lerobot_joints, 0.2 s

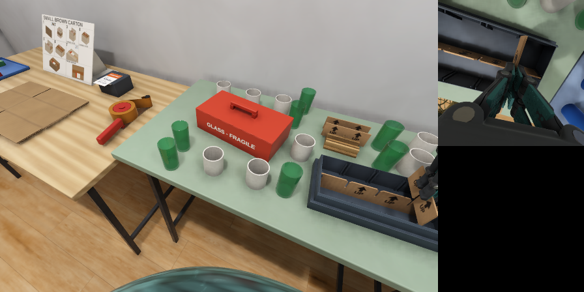R joints 152 74 43 133 -73 -89 60, 500 -357 111, 4 -1 -100, -13 -99 0, 2. Torso joints 467. Base. Camera 128 20 498, 69 19 -70, 26 -96 0
{"j1.pos": 151.8, "j2.pos": 74.1, "j3.pos": 43.0, "j4.pos": 133.2, "j5.pos": -72.5, "j6.pos": -89.2, "j7.pos": 60.2, "grip.pos": 2, "t1.pos": 466.5, "forward.pos": 0.0, "left.pos": 0.0, "turn_left.pos": 0.0}

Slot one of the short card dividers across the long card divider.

{"j1.pos": 150.5, "j2.pos": 73.9, "j3.pos": 42.1, "j4.pos": 132.8, "j5.pos": -72.6, "j6.pos": -88.4, "j7.pos": 59.7, "grip.pos": 0, "t1.pos": 466.4, "forward.pos": 0.0, "left.pos": 0.0, "turn_left.pos": 0.0}
